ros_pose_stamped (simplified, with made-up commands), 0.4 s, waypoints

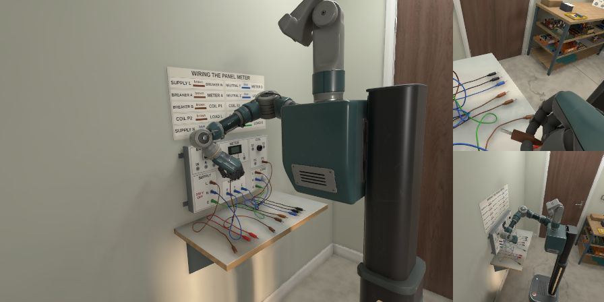R 454 -14 218, 31 -28 -91, -79 -60 -8, 1, tips 18 35 107, 18 56 108, 6 45 63, -10 43 55, -23 42 51. Base. Camera -235 580 474, 76 -63 -15, -64 -76 -6
pose: {position: {x: 0.4544, y: -0.0142, z: 0.2183}, orientation: {x: 0.871, y: -0.442, z: 0.205, w: 0.057}}
gripper: {position: 0.0011}
thumb: {thumb_x: 0.0179, thumb_y: 0.0348, thumb_z: 0.1065}
index: {index_x: 0.0185, index_y: 0.0562, index_z: 0.1085}
middle: {middle_x: 0.0061, middle_y: 0.0454, middle_z: 0.0625}
ring: {ring_x: -0.0101, ring_y: 0.0430, ring_z: 0.0552}
little: {little_x: -0.0226, little_y: 0.0424, little_z: 0.0509}
base: {forward: 0.0000, left: 0.0000, turn_left: 0.000}

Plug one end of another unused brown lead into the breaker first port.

pose: {position: {x: 0.5055, y: -0.0056, z: 0.2301}, orientation: {x: 0.941, y: -0.241, z: 0.229, w: 0.066}}
gripper: {position: 0.0000}
thumb: {thumb_x: 0.0199, thumb_y: 0.0518, thumb_z: 0.0965}
index: {index_x: 0.0225, index_y: 0.0402, index_z: 0.0975}
middle: {middle_x: 0.0062, middle_y: 0.0454, middle_z: 0.0627}
ring: {ring_x: -0.0101, ring_y: 0.0430, ring_z: 0.0562}
little: {little_x: -0.0222, little_y: 0.0423, little_z: 0.0511}
base: {forward: 0.0000, left: 0.0001, turn_left: 0.000}
